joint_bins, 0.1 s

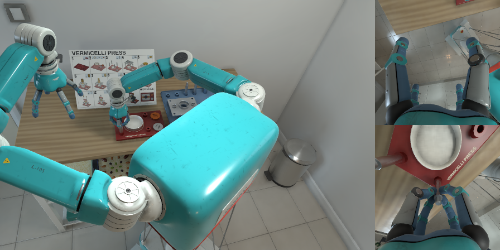R joints 88 20 -94 67 -83 70 105, 507 -38 89, 0 0 -100, -74 67 0, 10, tips 0 -11 123, 13 0 123, 0 13 123, -11 0 124. L joints 98 57 -60 93 -72 109 -28, 449 207 409, 0 0 -100, 0 -100 0, 126, tips 0 73 123, 73 0 123, 0 -73 123, -73 0 123. Torso joints 484. Base. Camera -186 401 973, 39 -56 -73, -73 -67 12

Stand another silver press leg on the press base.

128 128 128 127 128 128 128 25 128 124 129 133 128 130 128 133 130 123 128 130 128 128 128 128 128 128 128 255 128 128 128 128 128 128 128 128 128 128 128 128 128 128 128 128
